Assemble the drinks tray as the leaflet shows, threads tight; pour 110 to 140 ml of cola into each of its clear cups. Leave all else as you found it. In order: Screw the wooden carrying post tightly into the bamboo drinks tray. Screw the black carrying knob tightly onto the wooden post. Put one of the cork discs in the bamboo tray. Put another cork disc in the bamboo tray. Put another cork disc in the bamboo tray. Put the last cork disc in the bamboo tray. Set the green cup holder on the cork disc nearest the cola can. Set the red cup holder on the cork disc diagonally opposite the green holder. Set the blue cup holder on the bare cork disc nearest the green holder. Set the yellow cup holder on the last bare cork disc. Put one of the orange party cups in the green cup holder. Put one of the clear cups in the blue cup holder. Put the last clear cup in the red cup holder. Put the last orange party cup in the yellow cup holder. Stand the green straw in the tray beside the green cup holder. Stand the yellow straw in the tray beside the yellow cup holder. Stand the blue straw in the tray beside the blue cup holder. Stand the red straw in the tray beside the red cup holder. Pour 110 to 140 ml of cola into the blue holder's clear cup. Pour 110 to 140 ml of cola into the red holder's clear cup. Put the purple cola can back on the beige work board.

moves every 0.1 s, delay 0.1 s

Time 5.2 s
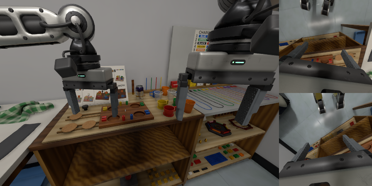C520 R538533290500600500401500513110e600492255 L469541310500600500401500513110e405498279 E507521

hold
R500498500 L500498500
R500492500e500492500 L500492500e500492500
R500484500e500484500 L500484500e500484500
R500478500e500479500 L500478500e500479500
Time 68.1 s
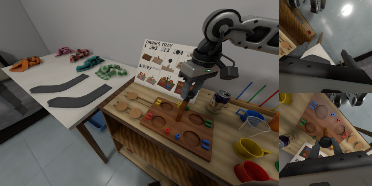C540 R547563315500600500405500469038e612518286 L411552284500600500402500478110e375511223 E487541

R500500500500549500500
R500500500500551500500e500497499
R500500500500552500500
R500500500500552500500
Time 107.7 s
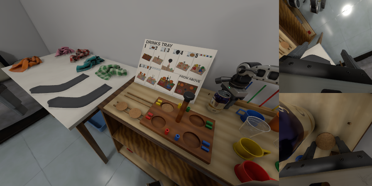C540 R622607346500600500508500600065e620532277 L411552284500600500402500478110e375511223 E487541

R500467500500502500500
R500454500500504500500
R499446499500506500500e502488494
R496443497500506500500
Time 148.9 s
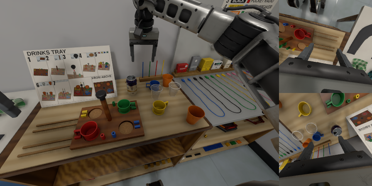C540 R508549363500599514400499504082e562514312 L411552284500600500402500478076e373520227 E487541

R537511540503515499500
R534522537503514499500
R526536529502513499500
R518547520502512499500
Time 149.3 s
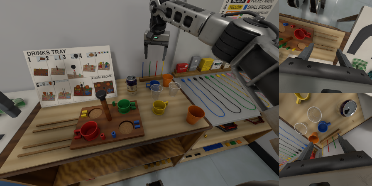C540 R524555380504599516403499526082e562516313 L411552284500600500402500478076e373520227 E487541

R509554510502511499500
R504556504502511499500
R501554501502509499500
R500548500502507500500
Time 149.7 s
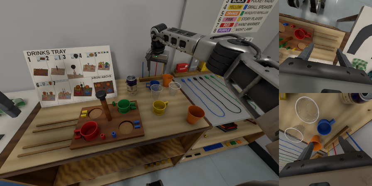C540 R528579384508598518409500542082e563526314 L411552284500600500402500478076e373520227 E487541

R500535500501505500500
R500521500500503500500
R499509499
hold
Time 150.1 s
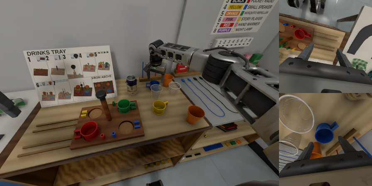C540 R528592384510598518412500548082e562534314 L411552284500600500402500478076e373520227 E487541

R500500500
hold
hold
hold
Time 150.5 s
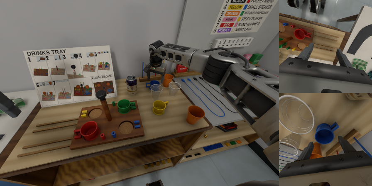C540 R528593384510598518412500548082e563534314 L411552284500600500402500478076e373520227 E487541

R500505500500501500500
R500511500
R500518499
R500522499
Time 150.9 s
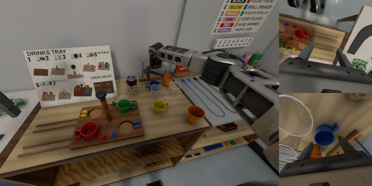C540 R528596384510598518413500549082e562535314 L411552284500600500402500478076e373520227 E487541

R500519500
R500513500
hold
hold
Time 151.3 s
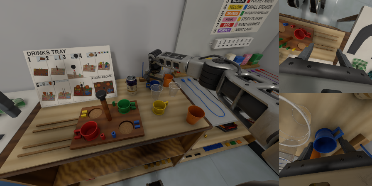C540 R528603384510598518413500549082e561539314 L411552284500600500402500478076e373520227 E487541

R500500500500500500474
hold
hold
hold
